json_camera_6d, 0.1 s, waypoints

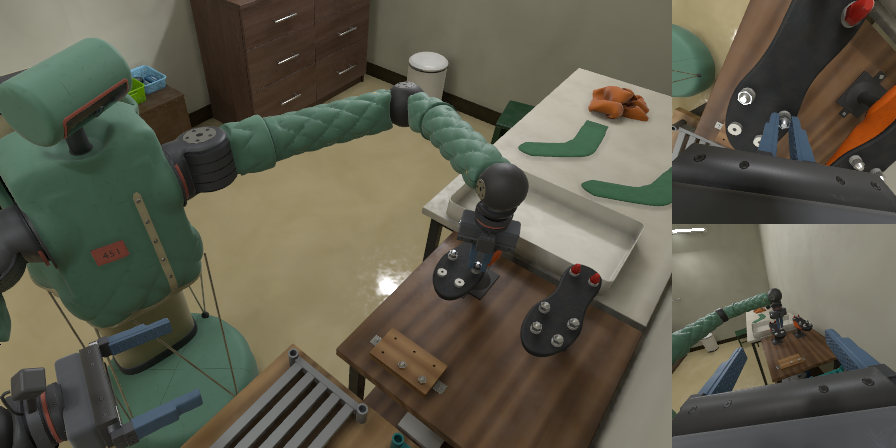R -196 167 574, 85 -31 43, 52 53 -66, 110. L 300 83 999, 0 72 69, 94 24 -25, 15. Camera 928, 1 -72 -70
{"right": {"position": [-0.196, 0.167, 0.574], "rotation": [0.024, -0.790, -0.613, 0.524, 0.532, -0.665], "gripper": 0.110}, "left": {"position": [0.300, 0.083, 0.999], "rotation": [0.345, -0.651, 0.677, 0.939, 0.240, -0.248], "gripper": 0.015}}

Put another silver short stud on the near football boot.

{"right": {"position": [-0.196, 0.167, 0.574], "rotation": [0.022, -0.790, -0.613, 0.524, 0.532, -0.666], "gripper": 0.110}, "left": {"position": [0.301, 0.086, 1.001], "rotation": [0.352, -0.647, 0.676, 0.936, 0.249, -0.249], "gripper": 0.006}}
